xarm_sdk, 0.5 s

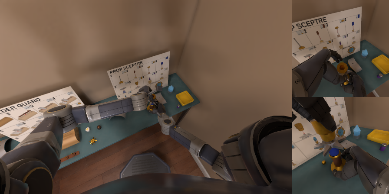R 474 -100 815, 46 55 -70, 78 -63 1, 28, tips 21 18 125, 18 78 125, 7 45 63, -10 42 56, -22 42 51. L 479 -93 967, 9 -47 -88, -98 -21 2, 53, tips 15 -13 124, 24 -80 126, 6 -82 125, -10 -40 66, -21 -39 60. Base. Camera 97 -8 1573, 53 -7 -84, -12 -99 0
right.set_servo_cartesian([473.8, -99.8, 815.1, 178.9, -45.9, 51.9])
right.set_gripper_position(251)
right.move_thumb(20.6, 18.1, 124.5)
right.move_index(17.6, 77.8, 125.2)
right.move_middle(6.7, 45.2, 62.8)
right.move_ring(-10.4, 42.2, 56.1)
right.move_little(-22.0, 41.9, 50.8)
left.set_servo_cartesian([478.8, -93.4, 967.3, 179.0, -28.4, -77.5])
left.set_gripper_position(465)
left.move_thumb(15.4, -13.4, 124.2)
left.move_index(23.6, -80.3, 125.5)
left.move_middle(6.0, -81.7, 124.9)
left.move_ring(-9.6, -40.0, 66.4)
left.move_little(-20.9, -38.8, 59.8)
base.move(0.0, 0.0, 0.0)

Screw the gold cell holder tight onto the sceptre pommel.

right.set_servo_cartesian([473.2, -100.4, 803.5, 179.8, -45.0, 51.2])
right.set_gripper_position(118)
right.move_thumb(16.1, 30.8, 122.6)
right.move_index(16.4, 64.6, 123.5)
right.move_middle(6.7, 45.2, 62.7)
right.move_ring(-10.6, 42.4, 56.0)
right.move_little(-21.3, 41.1, 51.4)
left.set_servo_cartesian([480.5, -96.2, 966.7, 179.7, -2.1, -40.8])
left.set_gripper_position(405)
left.move_thumb(15.0, -17.9, 124.3)
left.move_index(23.5, -76.7, 125.6)
left.move_middle(6.3, -76.5, 125.0)
left.move_ring(-9.7, -40.0, 65.4)
left.move_little(-20.7, -38.8, 60.0)
base.move(0.1, 0.1, 0.0)
